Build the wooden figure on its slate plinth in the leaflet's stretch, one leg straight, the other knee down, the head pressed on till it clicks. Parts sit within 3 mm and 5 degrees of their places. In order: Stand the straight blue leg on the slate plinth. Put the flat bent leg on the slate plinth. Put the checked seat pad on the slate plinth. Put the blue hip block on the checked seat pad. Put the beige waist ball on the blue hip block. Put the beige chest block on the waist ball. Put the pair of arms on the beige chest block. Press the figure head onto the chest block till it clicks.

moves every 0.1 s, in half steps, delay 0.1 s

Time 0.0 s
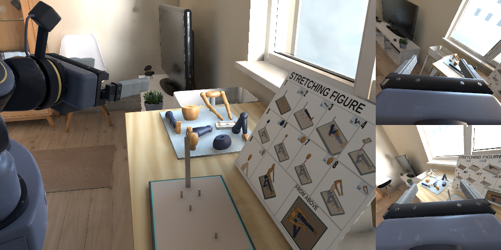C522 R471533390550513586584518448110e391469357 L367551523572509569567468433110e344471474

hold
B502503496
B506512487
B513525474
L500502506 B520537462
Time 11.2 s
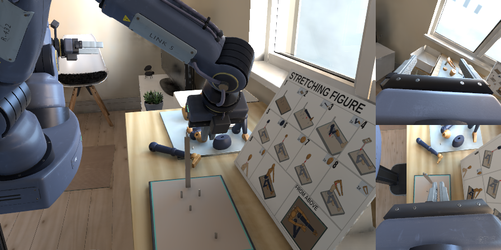C522 R510576419488580559598500520006e452487380 L417551573592509538539468414110e378471535

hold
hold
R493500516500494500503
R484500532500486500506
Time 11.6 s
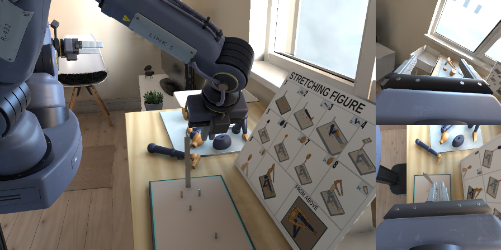C522 R510576419488580559598500520006e452487381 L417551573592509538539468414110e378471535

R476500555500476500500
R470500569501470499511
R463500582503464500500
R461500583501464501505
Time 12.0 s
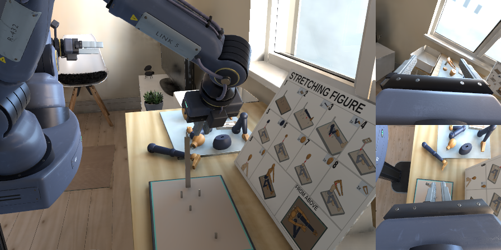C522 R506577429479580557594500534017e454487384 L417551573592509538539468414110e378471535

R461500586500462500500
R464500583500462500504
R461510583500462500500
R463524582500464500504
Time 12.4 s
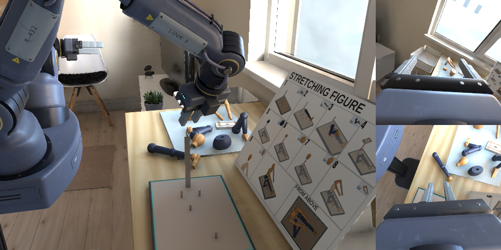C522 R497577448463579549580500560026e460489394 L417551573592509538539468414110e378471535

R464544578501466499500
R467558575503466500503
R470570566501470501500
R471572556500476500500
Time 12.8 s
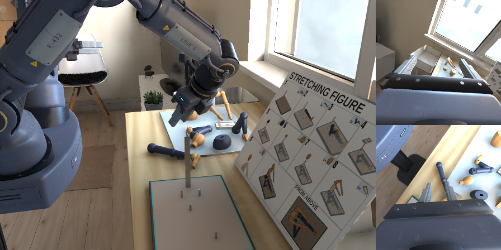C522 R491586463453579540564500576033e467494402 L417551573592509538539468414110e378471535

R473568544500482500500
R476556532501488499500
R480542520
R484526510
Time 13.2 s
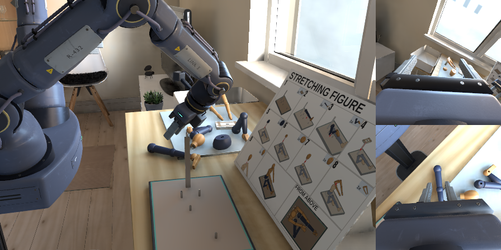C522 R485601473447579532553500585033e474504412 L417551573592509538539468414110e378471535

R491512503
hold
hold
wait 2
R489514503501498496500
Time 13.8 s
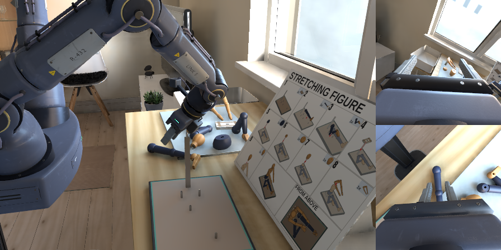C522 R484603474448579533553500585033e474505413 L417551573592509538539468414110e378471535

R479532507503498492500
R472540511503498492500
R474538511501498493500
R482532510
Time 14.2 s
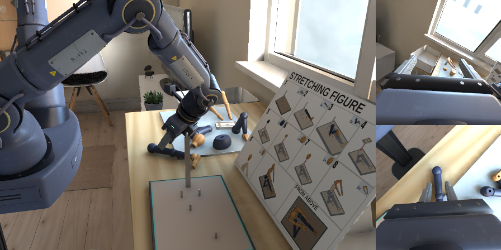C522 R481608476451580533552497586033e475505413 L417551573592509538539468414110e378471535

R486524506
R493512501
hold
hold
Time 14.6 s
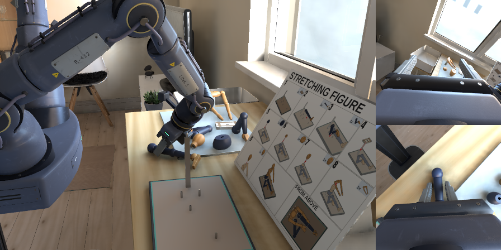C522 R478614477452581533551496586033e476508415 L417551573592509538539468414110e378471535

R499498499500500500480
hold
hold
hold
hold
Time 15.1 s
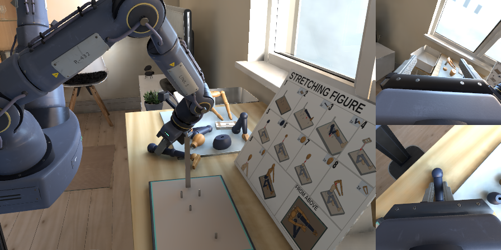C522 R478614477452581533551496586021e476508415 L417551573592509538539468414110e378471535

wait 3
R499480499
R497460503500502500500
R494442517500508500500
R488440537500516503500
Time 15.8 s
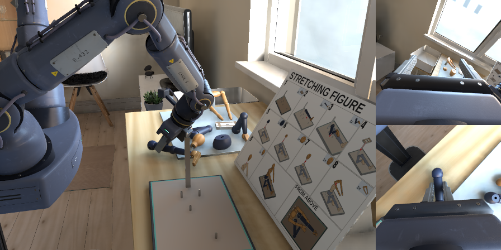C522 R478609478452581533552496585021e473503415 L417551573592509538539468414110e378471535

R485456559500526503500
R483478573501532504500
R481492580501536504500
R480496582501538504500
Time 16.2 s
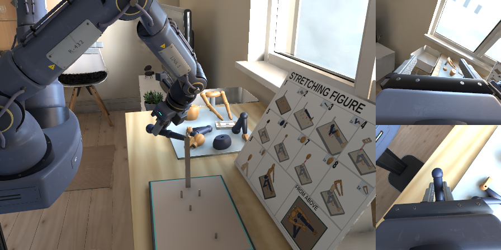C522 R475601488456580540565497576021e470500418 L417551573592509538539468414110e378471535

R481496580503536503500
R482496579503536503500e493500532
R482496579503536503500e490500535
R481496580503538503500e487498541
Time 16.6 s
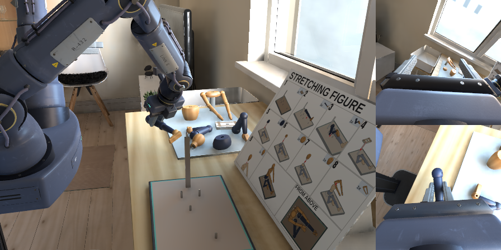C522 R472601505466579551582498557021e469499425 L417551573592509538539467414110e378471535

R482496579503538503500e483498545
R484494578503536503500e480498548
R483498576503536503500e478500552
R484500572503534500500e477502554
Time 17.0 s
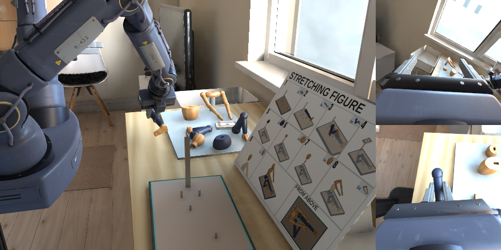C522 R468601522478577560594500534021e465499434 L417551573592509538539467414110e378471535

R487512561503530500500
R490522544503522500500
R494526525501514501500
R499520510
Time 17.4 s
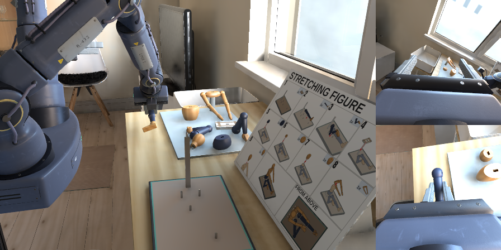C522 R466603535491576564599501514021e462501444 L417551573592509538539467414110e378471535

R499512501
hold
hold
hold
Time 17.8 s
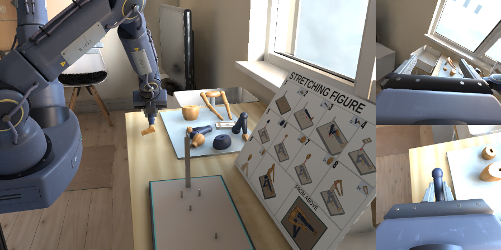C522 R466606536492576564599501511021e463504446 L417551573592509538539467414110e378471535

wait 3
R499508499496500501500
R499518499490500504500
R497524500490500504500
R499524499493500501500
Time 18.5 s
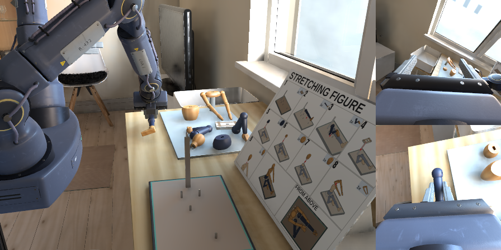C522 R465608536491578562599503511021e461504449 L417551573592509538539468414110e378471535

R499522496
R500518497
hold
R499502499
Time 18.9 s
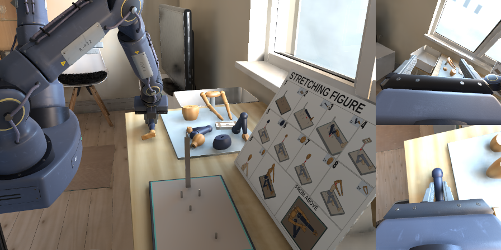C522 R466614536490580559599504511021e461507452 L417551573592509538539467414110e378471535

hold
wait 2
R499498499500500500510
hold
hold
